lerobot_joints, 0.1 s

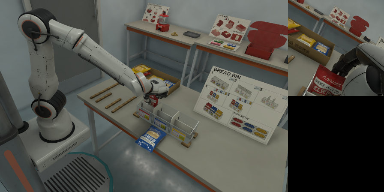R joints 55 1 124 56 56 -113, 492 -290 119, 29 11 -95, 96 -5 28, 41, tips 21 35 177, 34 97 178, 9 97 178, -14 57 94, -30 56 84. Torso joints 387. Base. Camera -212 -718 723, 67 46 -59, 61 -79 7
{"j1.pos": 55.4, "j2.pos": 1.2, "j3.pos": 123.8, "j4.pos": 55.5, "j5.pos": 55.8, "j6.pos": -113.5, "grip.pos": 30, "thumb_x.pos": 20.7, "thumb_y.pos": 35.1, "thumb_z.pos": 176.5, "index_x.pos": 34.0, "index_y.pos": 97.0, "index_z.pos": 177.9, "middle_x.pos": 8.7, "middle_y.pos": 97.4, "middle_z.pos": 177.6, "ring_x.pos": -14.0, "ring_y.pos": 57.1, "ring_z.pos": 93.8, "little_x.pos": -30.2, "little_y.pos": 55.9, "little_z.pos": 84.1, "t1.pos": 387.4, "forward.pos": 0.0, "left.pos": 0.0, "turn_left.pos": 0.0}

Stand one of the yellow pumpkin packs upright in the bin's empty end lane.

{"j1.pos": 55.4, "j2.pos": 0.6, "j3.pos": 123.3, "j4.pos": 54.4, "j5.pos": 56.3, "j6.pos": -112.2, "grip.pos": 30, "thumb_x.pos": 20.9, "thumb_y.pos": 35.0, "thumb_z.pos": 176.1, "index_x.pos": 34.0, "index_y.pos": 96.6, "index_z.pos": 178.2, "middle_x.pos": 8.8, "middle_y.pos": 98.1, "middle_z.pos": 177.7, "ring_x.pos": -14.1, "ring_y.pos": 57.2, "ring_z.pos": 93.4, "little_x.pos": -29.9, "little_y.pos": 55.9, "little_z.pos": 84.2, "t1.pos": 387.5, "forward.pos": 0.0, "left.pos": -0.1, "turn_left.pos": 0.0}
